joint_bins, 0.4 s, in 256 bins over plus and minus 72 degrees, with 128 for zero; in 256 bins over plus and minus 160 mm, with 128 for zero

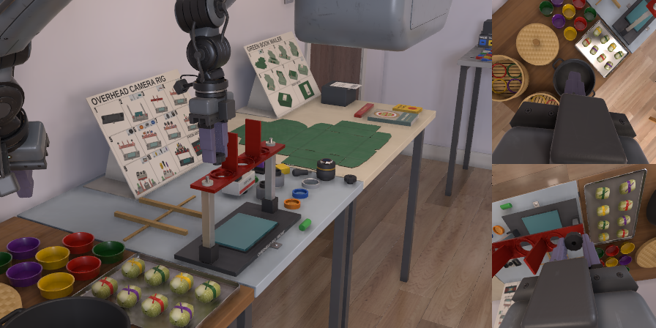R joints 83 13 -109 110 -71 -10 7, 324 -19 1038, -6 2 -100, 2 100 2, 32. L joints 41 100 -69 116 -34 16 55, 376 421 1118, 33 -46 -83, -81 -59 0, 0. Torso joints 620. Base. Camera -333 1011 1480, 46 -81 -35, -87 -49 0

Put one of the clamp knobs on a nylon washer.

131 122 123 123 131 127 128 59 128 128 128 128 128 128 128 1 129 128 128 128
